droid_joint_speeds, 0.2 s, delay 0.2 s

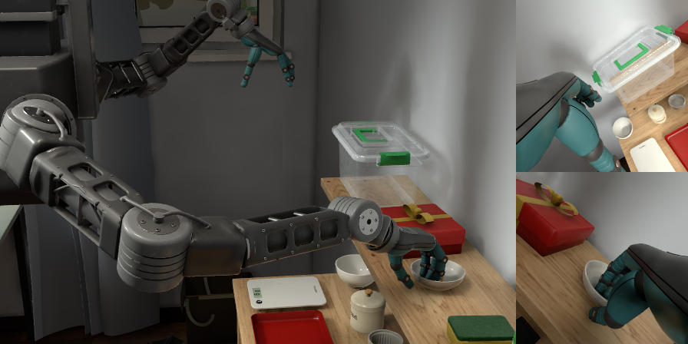R joints 64 50 -70 80 -117 33 -166, 720 -276 421, 29 10 -95, 89 33 30, 22, tips 15 28 124, 21 65 125, 4 65 125, -12 66 122. L joints 63 64 -30 116 68 -98 36, 509 336 664, 0 0 -100, -100 0 0, 96, tips 15 12 123, 21 -106 124, 4 -106 125, -13 -107 122. Torso joints 622. Base. Camera 306 -1367 1027, 10 94 -33, 99 -10 0

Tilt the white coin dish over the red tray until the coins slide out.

[-0.01, -0.01, -0.01, -0.02, -0.01, -0.02, 0.00, 0.89, 0.000, 0.005, 0.000, 0.000, 0.000, 0.000, 0.000, -0.007, 0.000, 0.000, -0.015, 0.000, 0.00, 0.00, 0.00, 0.00, 0.00, 0.00, 0.00, 0.00, 0.000, 0.000, 0.000, 0.000, 0.000, 0.000, 0.000, 0.000, 0.000, 0.000, 0.000, 0.000, 0.000, 0.000, 0.000, 0.00]
